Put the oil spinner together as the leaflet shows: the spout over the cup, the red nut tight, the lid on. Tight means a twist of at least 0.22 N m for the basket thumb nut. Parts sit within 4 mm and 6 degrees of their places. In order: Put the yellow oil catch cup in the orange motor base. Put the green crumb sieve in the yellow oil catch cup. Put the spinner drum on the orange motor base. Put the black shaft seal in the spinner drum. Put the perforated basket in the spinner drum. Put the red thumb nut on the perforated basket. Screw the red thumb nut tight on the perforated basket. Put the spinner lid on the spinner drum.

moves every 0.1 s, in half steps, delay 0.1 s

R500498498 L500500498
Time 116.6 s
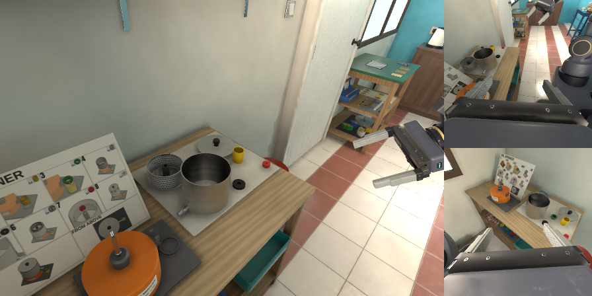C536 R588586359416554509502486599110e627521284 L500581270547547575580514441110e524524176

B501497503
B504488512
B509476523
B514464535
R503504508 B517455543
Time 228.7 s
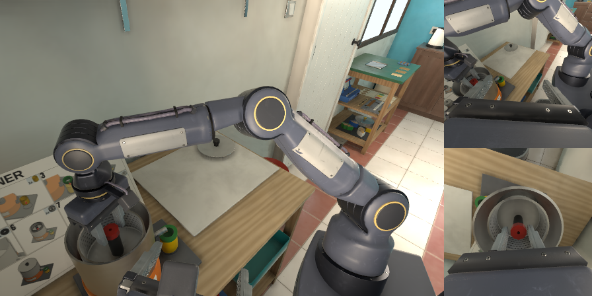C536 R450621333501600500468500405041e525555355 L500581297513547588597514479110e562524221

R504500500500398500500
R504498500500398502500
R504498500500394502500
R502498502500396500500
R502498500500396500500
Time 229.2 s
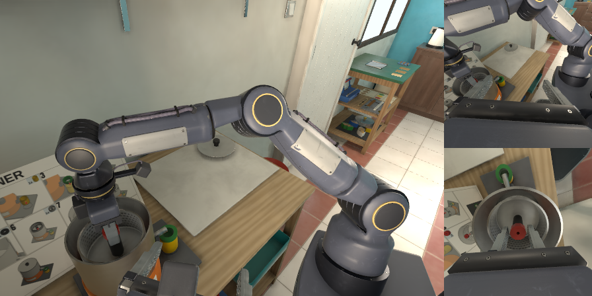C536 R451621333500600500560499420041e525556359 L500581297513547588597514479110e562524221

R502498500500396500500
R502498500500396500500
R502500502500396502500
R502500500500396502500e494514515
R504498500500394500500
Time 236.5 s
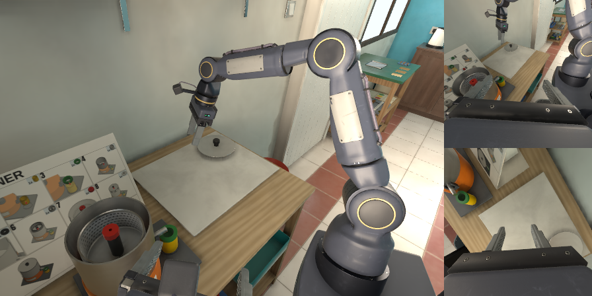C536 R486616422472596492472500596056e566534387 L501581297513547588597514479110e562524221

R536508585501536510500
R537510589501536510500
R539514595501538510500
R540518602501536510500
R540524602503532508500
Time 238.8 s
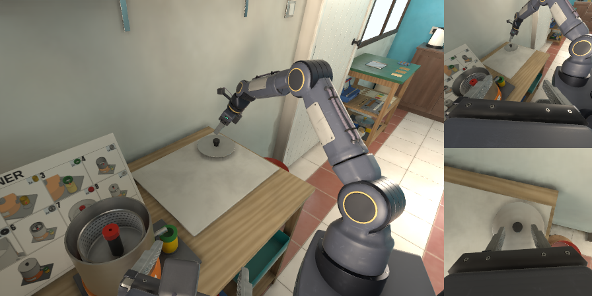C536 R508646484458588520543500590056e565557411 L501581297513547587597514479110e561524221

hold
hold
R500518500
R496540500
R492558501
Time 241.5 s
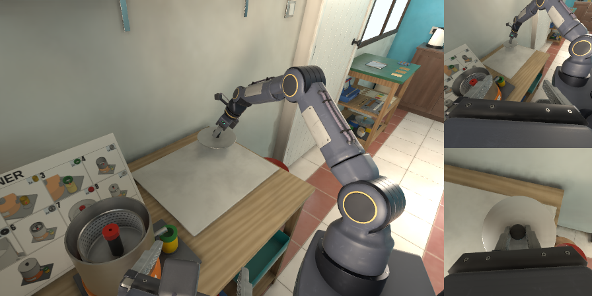C536 R505652485457588519543501590031e563562413 L501581297513547587597514479110e562524221

hold
hold
R499478492
R494458481500498500500
R483444454500494500500
R476440429500492500500
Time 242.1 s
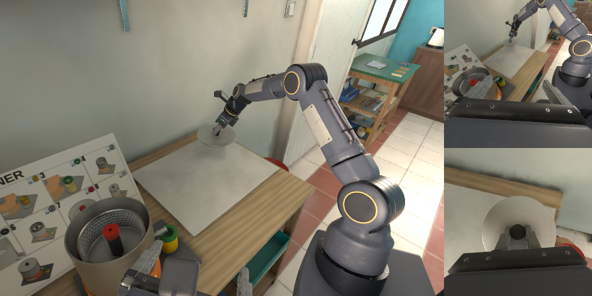C536 R505648483457588519542501591031e563559411 L501581297513547587597514479110e562524221

R468442412502490500500
R463450403500488500500
R464458399500488500500
R464458399500486500500
R462456397500484500500
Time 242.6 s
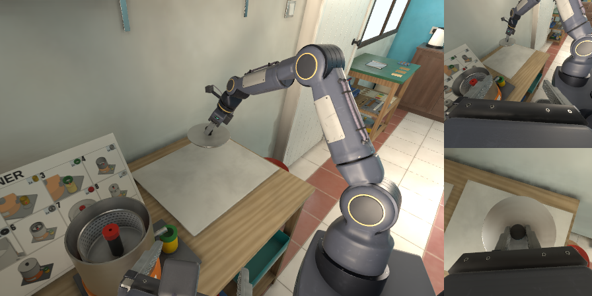C536 R496635461455588516533500594031e565543398 L501581297513547587597514479110e561524221

R462456399500480500500
R462456397500478500500e514470465
R462456397498476500500
R464458399498476500500
R462458397500474500500
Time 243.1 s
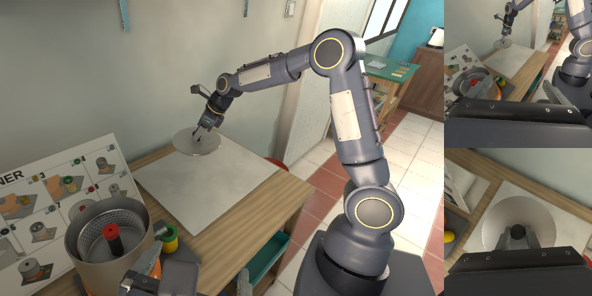C536 R486624434453588508516500599031e568534387 L501581297513547588597514479110e561524221

R462456397500472500500
R464456395500470500500
R464458399500472502500
R464458399500472502500
R464458399500472500500
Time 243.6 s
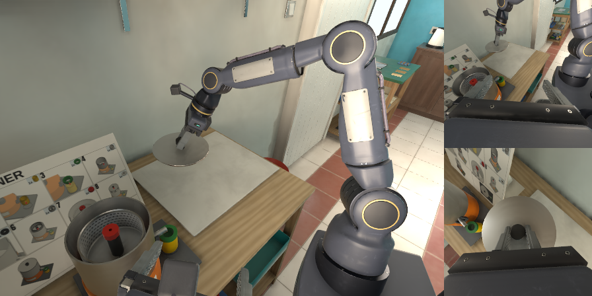C536 R476613406453588496490500600031e569529380 L501581297513547588597514479110e561524221

R462456395500470500500
R466458399500474500500
R466458399500476502500
R464458397500476502500
R464460397500478500500
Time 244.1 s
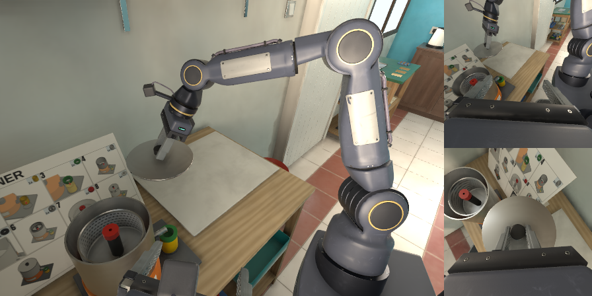C536 R466602379455588484466499594031e566528374 L500581297513547588597514479110e561524221

R464464399500482500500e468506480
R464468397500484502500
R464476397498486502500
R463486393498486500500
R465510403500488500500
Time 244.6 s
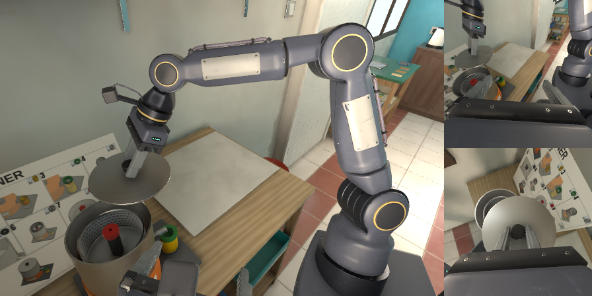C536 R456594351459588477451500587031e558530368 L501581297513547588597514479110e561524221

R468528414500490502500
R479544441500494502500
R490548467500496502500
R497538488
R502524496500498500500
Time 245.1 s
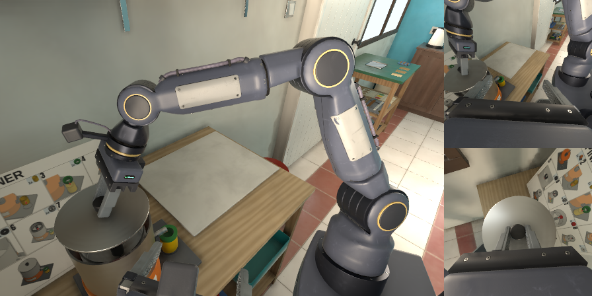C536 R449602332460588474444499583031e548533360 L500581297513547588597514479110e562524221

R502508500
R504502500
hold
hold
hold
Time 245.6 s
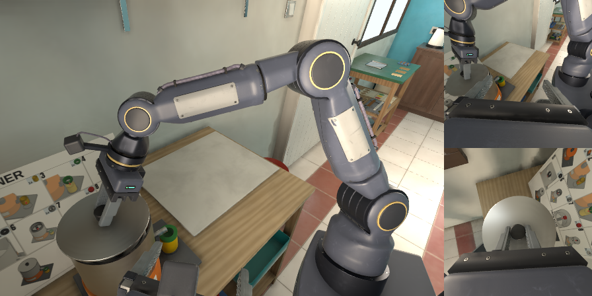C536 R449606332461588474443499582031e547534360 L500581297513547588597514479110e562524221

hold
R502498502
R503498504
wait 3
R504508498
R506516499
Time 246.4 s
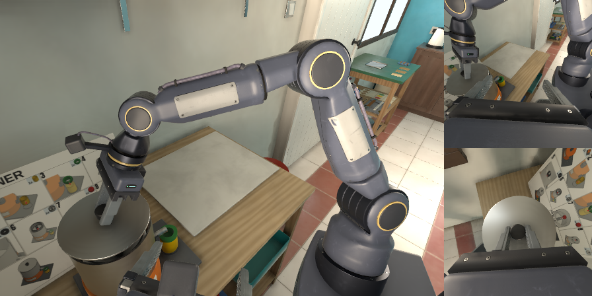C536 R449606332461588474443499582031e547534360 L500581297513547588597514479110e561524221

R506520501
R504518502
R504516500
R502510500
hold
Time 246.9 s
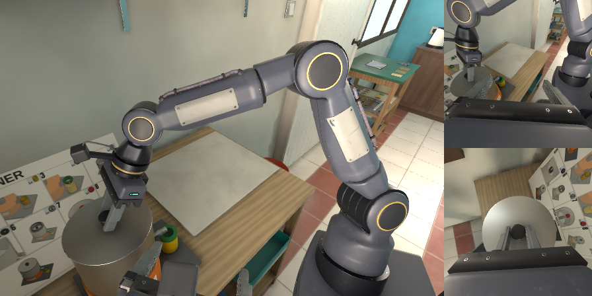C536 R449611332461588474443499582031e546535360 L500581297513547588597514479110e561524221

R502502500
hold
hold
R502502500500500500524
hold
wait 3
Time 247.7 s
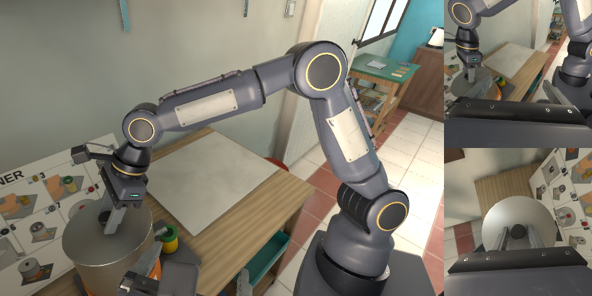C536 R449611332461588473443500582048e546535361 L500581297513547588597514479110e561524221

hold
hold
hold
R504482500
R508462503
R515440508
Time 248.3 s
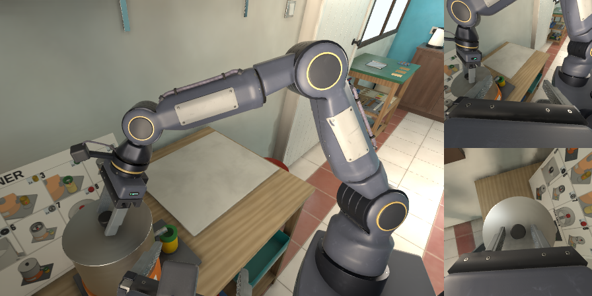C536 R449609332461588473443500582055e546535361 L500581297513547588597514479110e561524221

R522426515
R530422520
R534426522
R530438520
R526450515
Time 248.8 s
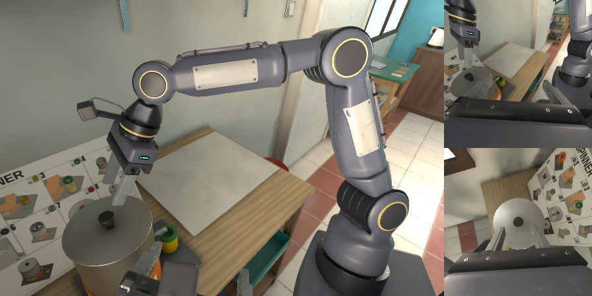C536 R456591337460588473443500582055e555530362 L501581297513547588597514479110e561524221

R519468510
R513480508
hold
R504496502
hold
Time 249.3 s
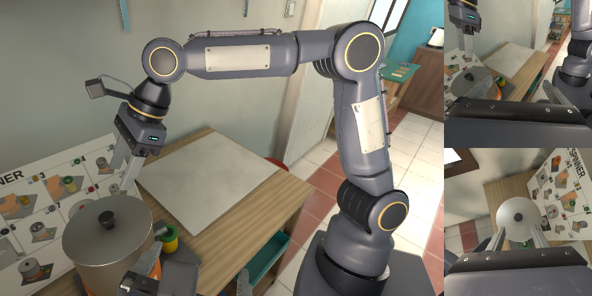C536 R459584339461588473443500582055e560527364 L500581297513547588597514479110e561524221

hold
hold
hold
hold
hold
